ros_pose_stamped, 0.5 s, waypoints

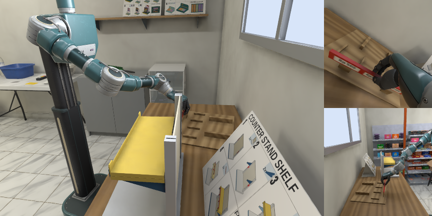R 566 180 81, 18 0 -98, 98 1 18, 4, tips 15 37 124, 25 56 126, 7 57 125, -10 43 56, -22 42 51. Base. Camera 820 -787 541, -34 85 -40, 93 35 -3
pose: {position: {x: 0.5658, y: 0.1804, z: 0.0812}, orientation: {x: 0.701, y: 0.707, z: 0.065, w: 0.065}}
gripper: {position: 0.0041}
thumb: {thumb_x: 0.0153, thumb_y: 0.0372, thumb_z: 0.1241}
index: {index_x: 0.0253, index_y: 0.0556, index_z: 0.1256}
middle: {middle_x: 0.0069, middle_y: 0.0571, middle_z: 0.1250}
ring: {ring_x: -0.0098, ring_y: 0.0428, ring_z: 0.0560}
little: {little_x: -0.0219, little_y: 0.0418, little_z: 0.0512}
base: {forward: 0.0000, left: 0.0000, turn_left: 0.000}

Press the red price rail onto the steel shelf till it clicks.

pose: {position: {x: 0.5578, y: 0.1453, z: 0.1112}, orientation: {x: 0.699, y: 0.708, z: 0.073, w: 0.069}}
gripper: {position: 0.0000}
thumb: {thumb_x: 0.0213, thumb_y: 0.0741, thumb_z: 0.1041}
index: {index_x: 0.0193, index_y: 0.0356, index_z: 0.1166}
middle: {middle_x: 0.0049, middle_y: 0.0400, middle_z: 0.1150}
ring: {ring_x: -0.0099, ring_y: 0.0430, ring_z: 0.0558}
little: {little_x: -0.0215, little_y: 0.0419, little_z: 0.0513}
base: {forward: 0.0001, left: 0.0000, turn_left: 0.000}
